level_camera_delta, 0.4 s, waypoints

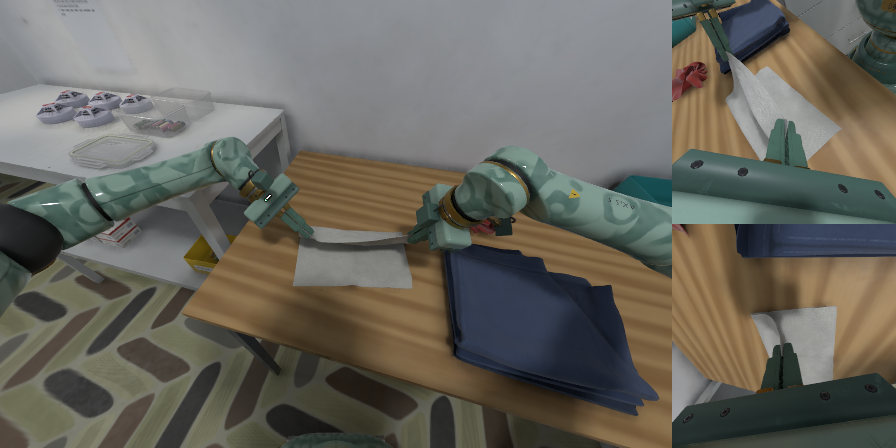R 167 369 307, -26 91 31, -4 32 -95, 2. L -65 369 323, 69 66 -29, -68 46 -57, 2. Base. Head 0 47. Camera 1252, 0 73 68, 100 0 0

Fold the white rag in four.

R497521478501500500498 L500521478516526499498 B500500500
